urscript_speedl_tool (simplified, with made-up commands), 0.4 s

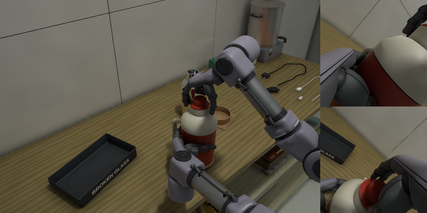R 103 475 704, -1 100 -1, -77 0 64, 71, tips 15 4 124, 24 90 125, 5 90 125, -11 40 66, -27 38 59. L 100 599 700, 71 17 69, 70 1 -72, 96, tips 15 17 121, 26 -108 121, 5 -107 124, -16 -108 121, -40 -101 103. Base. Camera 1484, -2 56 83, 100 4 0

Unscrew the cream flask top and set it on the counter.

right: speedl(in_tool([0.001, 0.000, -0.001, 0.01, 0.00, 1.83]), a=5)
right: rq_move(65)
right: set_thumb([0.000, 0.000, 0.000])
right: set_index([0.000, 0.000, 0.000])
right: set_middle([0.000, 0.000, 0.000])
right: set_ring([0.000, 0.000, 0.000])
right: set_little([0.000, 0.000, 0.000])
left: speedl(in_tool([0.000, 0.000, 0.000, 0.00, 0.00, 0.00]), a=5)
left: rq_move(4)
left: set_thumb([0.000, 0.000, 0.000])
left: set_index([0.000, -0.002, -0.002])
left: set_middle([0.000, 0.000, 0.000])
left: set_ring([0.000, 0.000, 0.000])
left: set_little([0.000, 0.004, 0.002])
set_base([0.000, 0.000, 0.000])
